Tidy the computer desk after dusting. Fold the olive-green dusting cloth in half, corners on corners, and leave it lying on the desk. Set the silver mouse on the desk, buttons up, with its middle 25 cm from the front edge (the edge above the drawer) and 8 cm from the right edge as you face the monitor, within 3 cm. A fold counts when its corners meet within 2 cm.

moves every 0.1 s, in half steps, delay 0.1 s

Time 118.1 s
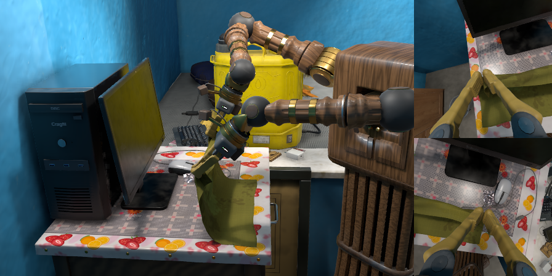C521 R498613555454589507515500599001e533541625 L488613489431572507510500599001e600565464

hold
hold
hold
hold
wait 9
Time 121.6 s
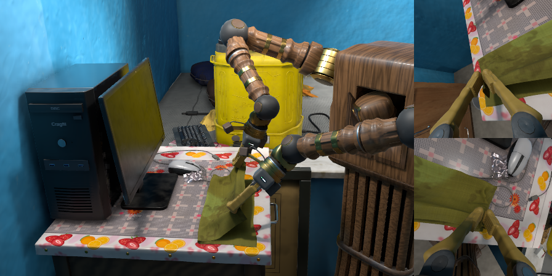C521 R519639552462589524512479597001e524544597 L510638485425564481514543589001e606571453

R531534501520500495500 L533532495455504508500e483534526
R531536501517500494500e492534433 L531532496460502508500e488538521
R529536501513500496500e492538442 L531534494465500506500
R527534501 L525536497476500505500
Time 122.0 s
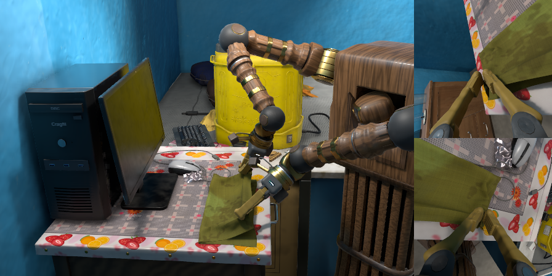C521 R523645552464587533511468594001e523547587 L515643484422554469513563577001e604574456

R523532502 L522536500486500502500
R519528502 L518530500
R514522502 L514522502
L510514502
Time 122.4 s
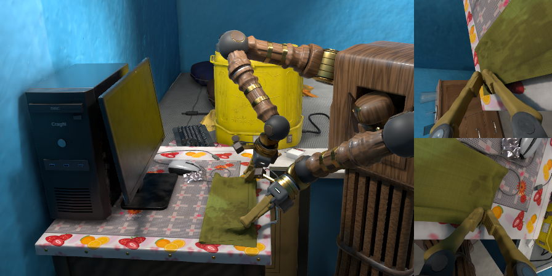C521 R526649552465587536511466593001e523550584 L518648484421550465512569571001e603577457

R505506502
hold
hold
hold
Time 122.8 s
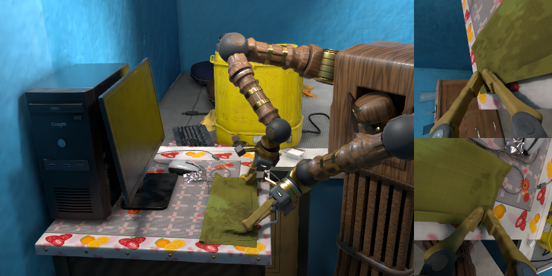C521 R527651552465587536511466593001e522551582 L518650484421550465512569571001e603578457

hold
hold
hold
hold
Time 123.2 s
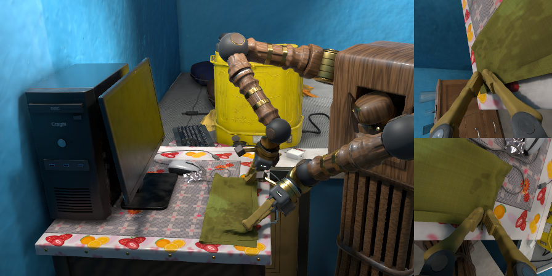C521 R527651552465587535511466593001e522551582 L518650484421550465512569571001e603578457

hold
hold
hold
hold
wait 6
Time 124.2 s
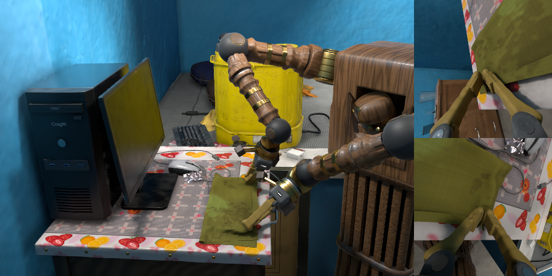C521 R527651552465587535511466593001e522551582 L518650484421550465512569571001e603578457

hold
hold
hold
hold
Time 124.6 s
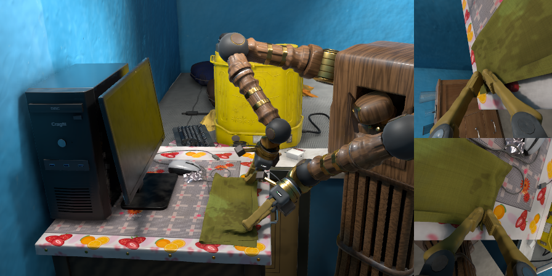C521 R527651552465587535511466593001e522551582 L518650484421550465512569571001e603578457

hold
hold
hold
hold
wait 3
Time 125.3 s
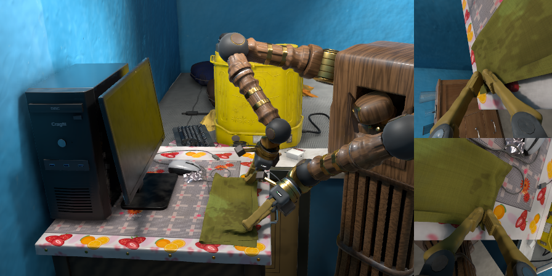C521 R527651552465587535511466593001e522551582 L518650484421550465512569571001e603578457

hold
hold
hold
hold
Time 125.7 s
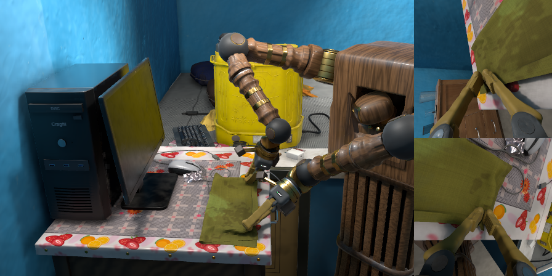C521 R527651552465587535511466593001e522551582 L518650484421550465512569571001e603578457

hold
hold
hold
hold
hold
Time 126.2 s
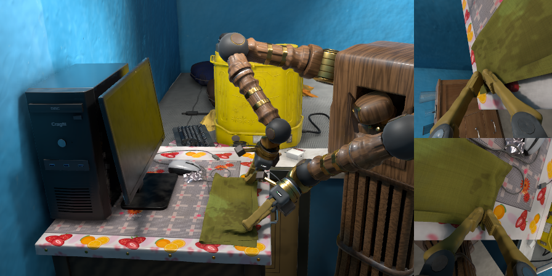C521 R527651552465587535511466593001e522551582 L518650484421550465512569571001e603578457

hold
hold
hold
hold
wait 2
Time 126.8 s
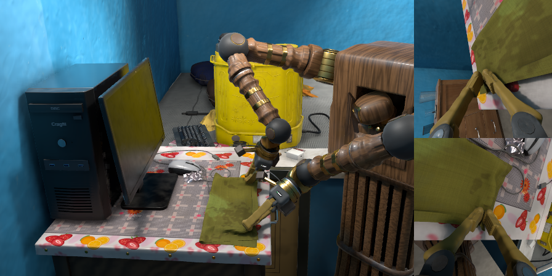C521 R527651552465587535511466593001e522551582 L518650484421550465512569571001e603578457

hold
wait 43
R504500503494500501500 L504502498511498495500
R504502503487500502500 L504504498524498491500
R502504504483500501500 L501504497538498486500
